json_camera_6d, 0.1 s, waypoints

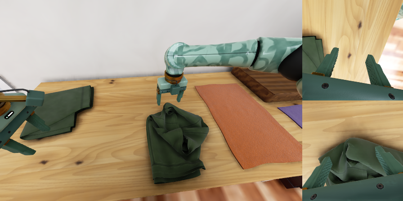R 83 1 508, -1 70 71, 97 -15 17, 88. L -311 104 294, -1 70 72, 7 72 -69, 55. Base. Head -6 46. Camera 1236, 0 -70 -72
{"right": {"position": [0.083, 0.001, 0.508], "rotation": [-0.224, -0.697, 0.681, 0.974, -0.152, 0.165], "gripper": 0.088}, "left": {"position": [-0.311, 0.104, 0.294], "rotation": [0.998, -0.043, 0.052, 0.067, 0.717, -0.694], "gripper": 0.055}, "base": [0.000, 0.000, 0.000], "head": [-0.099, 0.799]}

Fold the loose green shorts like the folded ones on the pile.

{"right": {"position": [0.083, 0.036, 0.544], "rotation": [-0.254, -0.696, 0.672, 0.967, -0.172, 0.187], "gripper": 0.085}, "left": {"position": [-0.312, 0.104, 0.294], "rotation": [0.998, -0.042, 0.050, 0.065, 0.717, -0.694], "gripper": 0.055}, "base": [0.000, 0.000, 0.000], "head": [-0.096, 0.787]}
